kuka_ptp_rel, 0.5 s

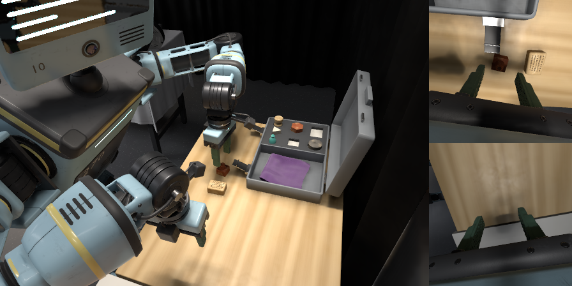R joints 143 52 -96 117 109 -83 -26, 456 -192 138, 0 19 -98, 100 1 0, 61. L joints 130 38 -90 122 96 -91 74, 425 131 73, 0 0 -100, -16 -99 0, 55. Torso joints 293. Base. Camera 661 -493 667, -30 72 -63, 94 33 -7

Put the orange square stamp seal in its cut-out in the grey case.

R: PTP_REL {A1 0.07, A2 -0.01, A3 0.05, A4 -0.01, A5 0.06, A6 -0.06, A7 0.02}
L: PTP_REL {A1 -3.50, A2 0.30, A3 -3.66, A4 0.40, A5 -5.48, A6 3.47, A7 -0.40}
